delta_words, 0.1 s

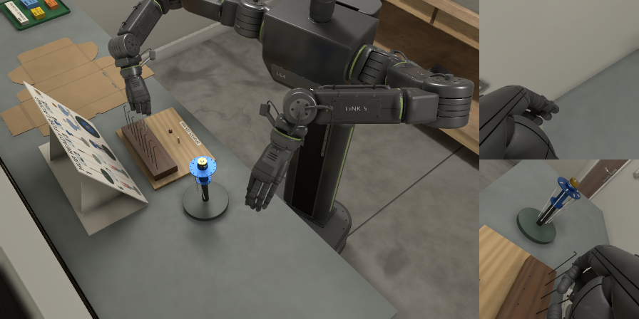R -283 987 1041, 0 100 1, 39 1 -92, 5, tips 14 27 91, 15 52 92, 6 36 62, -9 34 56, -18 33 50. L 55 808 612, 0 100 0, 59 0 80, 81, tips 13 10 103, 18 -89 104, 3 -90 105, -11 -90 102, -24 -88 86. Base. Camera 1155, 0 76 65, 100 0 0

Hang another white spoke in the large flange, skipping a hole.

R left 15 down 6 away 22 cw 4 open 1t500499500i501499500m500500500r500500500l500500500 L right 0 B500500500
